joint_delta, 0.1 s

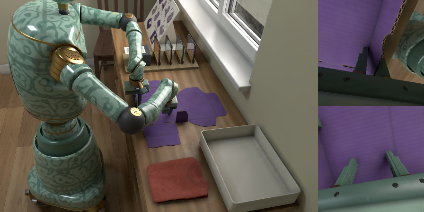R joints 75 55 -81 108 105 -77 -15, 479 -202 17, 3 34 -94, 100 -8 0, 63. L joints 96 -7 -107 91 108 -89 33, 383 -97 17, 1 1 -100, -100 5 -1, 15. Torso joints 234. Base. Camera 143 -1186 931, 24 73 -64, 96 -27 4

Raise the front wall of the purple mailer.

R493496497495494504496501 L500500501497501500497495 B500500500
